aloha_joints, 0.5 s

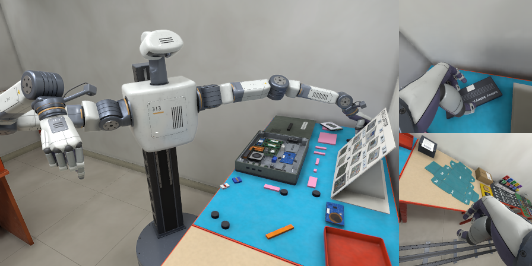R joints 147 78 -116 117 96 -79 29, 460 -340 303, 0 0 -100, 98 18 0, 15, tips 15 25 125, 15 68 125, 6 43 74, -10 41 66, -22 39 60. L joints 107 84 -136 33 119 -36 25, 386 910 54, 30 -8 -95, -25 -97 0, 34, tips 15 -12 124, 15 -79 126, 6 -44 74, -10 -41 66, -22 -39 60. Torso joints 600. Base. Camera 1072 -279 628, -83 37 -41, 42 91 -5
[1.870, 1.463, -2.377, 0.571, 2.069, -0.625, 0.436, 0.36, 0.015, -0.012, 0.124, 0.015, -0.079, 0.126, 0.006, -0.044, 0.074, -0.010, -0.041, 0.066, -0.022, -0.039, 0.060, 2.567, 1.354, -2.017, 2.035, 1.682, -1.385, 0.507, 0.16, 0.015, 0.025, 0.125, 0.015, 0.068, 0.125, 0.006, 0.043, 0.074, -0.010, 0.041, 0.066, -0.022, 0.039, 0.060, 0.600, 0.000, 0.000, 0.000]

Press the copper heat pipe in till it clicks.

[1.905, 1.482, -2.325, 0.588, 1.967, -0.661, 0.466, 0.34, 0.015, -0.014, 0.125, 0.015, -0.080, 0.126, 0.006, -0.044, 0.074, -0.010, -0.041, 0.066, -0.021, -0.039, 0.059, 2.569, 1.350, -2.015, 2.031, 1.685, -1.389, 0.505, 0.16, 0.015, 0.026, 0.125, 0.015, 0.068, 0.125, 0.006, 0.043, 0.075, -0.010, 0.041, 0.066, -0.021, 0.039, 0.060, 0.598, 0.000, 0.000, 0.000]
